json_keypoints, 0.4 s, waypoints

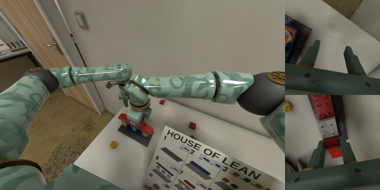R 383 110 896, 1 0 -100, 99 -16 1, 31. L 508 236 854, 1 0 -100, 99 16 1, 52. Base. Camera 174 27 1301, 66 23 -71, 32 -95 0
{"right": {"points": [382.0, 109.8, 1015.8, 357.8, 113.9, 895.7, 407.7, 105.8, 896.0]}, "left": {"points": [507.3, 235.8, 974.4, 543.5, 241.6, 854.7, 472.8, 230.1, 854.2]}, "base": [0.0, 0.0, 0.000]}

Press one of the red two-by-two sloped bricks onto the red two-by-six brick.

{"right": {"points": [383.0, 112.7, 1008.0, 373.2, 114.3, 888.0, 393.0, 111.2, 888.0]}, "left": {"points": [506.8, 235.9, 974.6, 543.1, 241.3, 854.8, 472.3, 230.5, 854.3]}, "base": [-0.1, 0.0, -0.001]}
